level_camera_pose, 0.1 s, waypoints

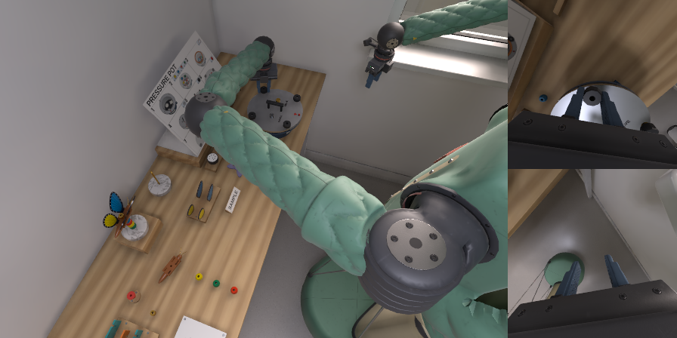R 448 897 927, 0 100 0, 71 1 71, 45. L 4 953 957, 0 100 0, 100 0 5, 30. Base. Camera 1073, -4 86 50, 100 4 0
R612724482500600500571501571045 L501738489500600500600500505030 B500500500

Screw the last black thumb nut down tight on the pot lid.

L501738489500600500581500441000
